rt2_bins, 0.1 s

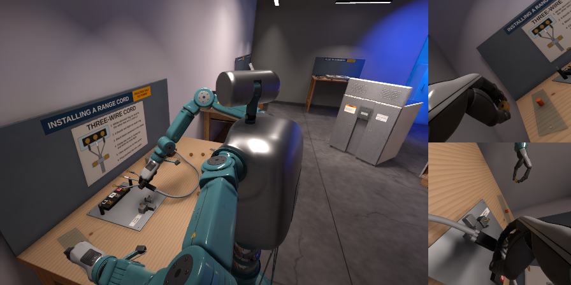R 498 116 92, 39 1 -92, -3 100 0, 9, tips 16 30 107, 20 63 108, 6 45 62. L 373 501 130, 64 -1 -77, -76 -16 -63, 16, tips 15 -29 125, 24 -61 126, 6 -60 125. Base. Camera -133 673 723, 39 -80 -45, -89 -45 4

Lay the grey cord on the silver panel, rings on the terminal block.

0 128 134 126 127 128 126 255 128 128 128 128 128 128 128 128 128 128 128 128 128 128 128 253 128 128 128 128 128 128 128 128 128 128 128 128
